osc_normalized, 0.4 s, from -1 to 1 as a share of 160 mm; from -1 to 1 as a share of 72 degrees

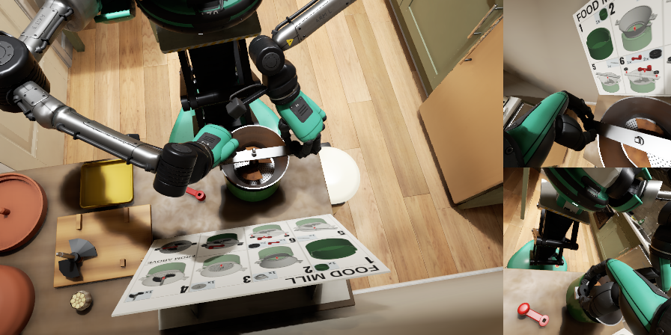R 450 -65 142, 0 1 -100, -79 61 0, 17, tips 14 32 124, 24 65 125, 6 62 124, -10 43 56, -22 41 51. L 464 112 141, 0 -1 -100, -81 -59 0, 17, tips 15 -29 124, 24 -61 125, 6 -62 125, -10 -43 56, -22 -42 51. Base. Camera 736 -51 800, -35 9 -93, 24 97 0

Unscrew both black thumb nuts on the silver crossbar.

[0.001, 0.005, 0.005, 0.003, 0.001, 0.281, 0.96, 0.009, -0.001, -0.001, -0.006, -0.011, -0.003, 0.000, 0.000, 0.000, 0.000, 0.000, 0.000, 0.000, 0.000, 0.000, 0.001, -0.001, 0.002, 0.000, 0.000, 0.280, 0.96, 0.000, 0.000, 0.000, 0.000, 0.000, 0.000, 0.000, 0.000, 0.000, 0.000, 0.000, 0.000, 0.000, 0.000, 0.000, 0.000, 0.000, 0.000]
